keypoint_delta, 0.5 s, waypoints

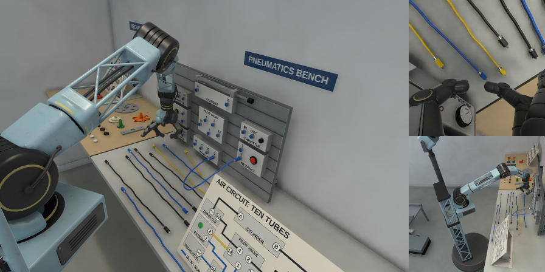R -166 692 1212, -2 100 8, -99 -3 12, 29, tips 0 -27 158, 30 124 157, 0 25 160, -30 125 156. Base. Camera 769, 3 49 87, 100 -5 0

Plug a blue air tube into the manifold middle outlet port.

R498573500489499508504499491t500504499i500499501m500495499r500498502 B500500500
